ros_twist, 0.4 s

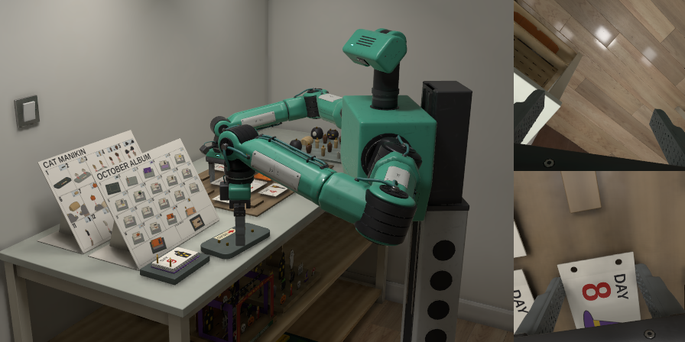R 528 -563 30, 1 0 -100, 85 -52 1, 73. L 457 406 252, 0 0 -100, 0 100 0, 110. Base. Camera 453 1839 876, -2 -95 -32, -100 2 0

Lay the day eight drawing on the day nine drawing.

right_twist: {linear: {x: 0.000, y: 0.001, z: 0.041}, angular: {x: 0.00, y: -0.01, z: 0.00}}
right_gripper: {position: 0.069}
left_twist: {linear: {x: 0.000, y: 0.000, z: 0.000}, angular: {x: 0.00, y: 0.00, z: 0.00}}
left_gripper: {position: 0.110}
cmd_vel: {linear: {x: 0.000, y: 0.000}, angular: {z: 0.000}}
